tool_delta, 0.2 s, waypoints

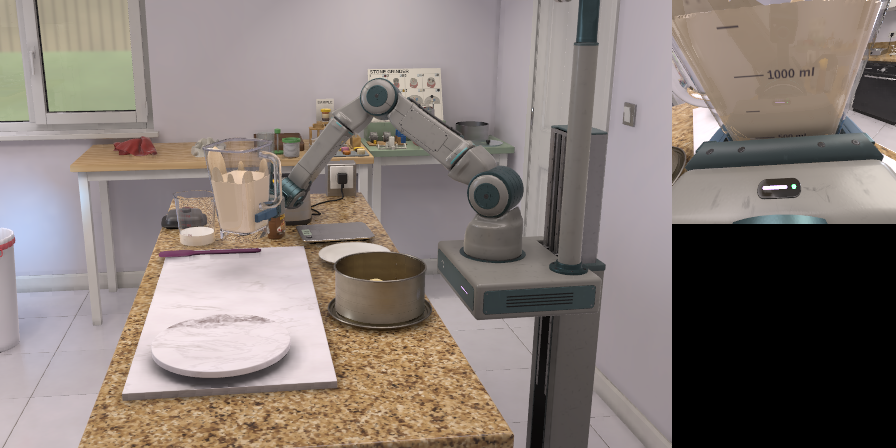R -240 487 1819, -49 3 -87, -87 0 49, 105. Base. Camera 669, 0 27 96, 100 1 0

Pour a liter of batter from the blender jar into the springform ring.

R504499499500500500490 B492500500
